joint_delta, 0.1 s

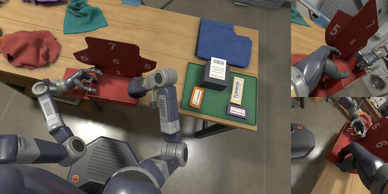R joints 41 40 -53 93 67 -102 -62, 431 -137 829, 1 -6 -100, -7 100 -6, 3, tips 16 37 123, 22 55 124, 5 55 124, -10 43 56, -22 42 51. L joints -67 30 111 96 55 -98 -15, 440 60 855, -3 -98 -18, -100 5 -6, 69, tips 23 -7 125, 24 -90 126, 12 -92 125, -10 -40 65, -22 -40 58. Torso joints 516. Base. Camera 165 -201 1610, 33 3 -95, 23 -97 5

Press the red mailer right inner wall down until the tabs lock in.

R514487522481536503471497t504534482i498485493m500485492r500500500l500500500 L503498506482496501500502t491503500i500500500m495502500r500500500l501500499 B500500500
